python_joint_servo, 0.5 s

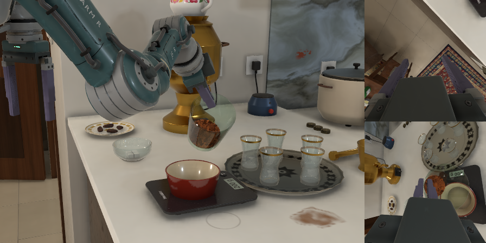R joints 18 25 -9 97 16 -65 77, 493 -278 219, 74 -5 -67, -62 -45 -64, 8. L joints 68 11 -85 110 70 -98 97, 242 -1 219, 0 0 -100, 0 -100 0, 80. Torso joints 846. Camera -350 -593 419, 88 40 -27, 41 -91 1
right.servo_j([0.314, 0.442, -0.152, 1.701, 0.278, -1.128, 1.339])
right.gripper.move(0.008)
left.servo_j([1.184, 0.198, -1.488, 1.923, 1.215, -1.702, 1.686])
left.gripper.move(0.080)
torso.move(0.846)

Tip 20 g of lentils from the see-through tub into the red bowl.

right.servo_j([0.123, 0.262, -0.078, 1.674, 0.132, -0.646, 1.471])
right.gripper.move(0.000)
